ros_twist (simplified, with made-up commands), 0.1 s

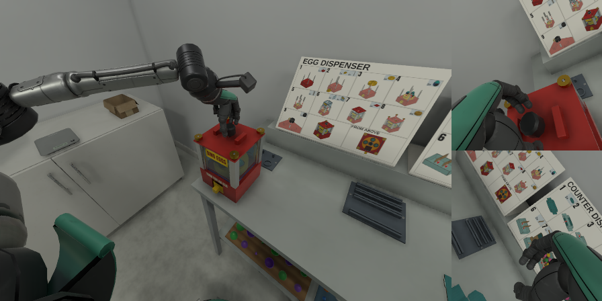R 461 -440 1092, -1 0 -100, 97 26 -1, 26, tips 15 26 124, 24 68 125, 7 68 125, -10 40 66, -21 39 59. L 515 215 1044, 5 -2 -100, -100 -2 -5, 51, tips 15 -14 125, 24 -80 125, 6 -80 126, -10 -41 65, -21 -39 59. Base. Head 25 34. Camera 133 37 1309, 68 35 -65, 42 -91 -5

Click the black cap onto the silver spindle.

right_twist: {linear: {x: 0.000, y: 0.000, z: 0.000}, angular: {x: 0.00, y: 0.00, z: 0.00}}
right_gripper: {position: 0.026}
right_thumb: {thumb_x: 0.000, thumb_y: 0.000, thumb_z: 0.000}
right_index: {index_x: 0.000, index_y: 0.000, index_z: 0.000}
right_middle: {middle_x: 0.000, middle_y: 0.000, middle_z: 0.000}
right_ring: {ring_x: 0.000, ring_y: 0.000, ring_z: 0.000}
right_little: {little_x: 0.000, little_y: 0.000, little_z: 0.000}
left_twist: {linear: {x: 0.003, y: 0.000, z: 0.040}, angular: {x: 0.00, y: 0.00, z: 0.00}}
left_gripper: {position: 0.051}
left_thumb: {thumb_x: 0.000, thumb_y: 0.000, thumb_z: 0.000}
left_index: {index_x: 0.000, index_y: 0.000, index_z: 0.000}
left_middle: {middle_x: 0.000, middle_y: 0.000, middle_z: 0.000}
left_ring: {ring_x: 0.000, ring_y: 0.001, ring_z: 0.013}
left_little: {little_x: 0.000, little_y: 0.000, little_z: 0.000}
cmd_vel: {linear: {x: 0.000, y: 0.000}, angular: {z: 0.00}}
head: {pan: 0.00, tilt: 0.00}
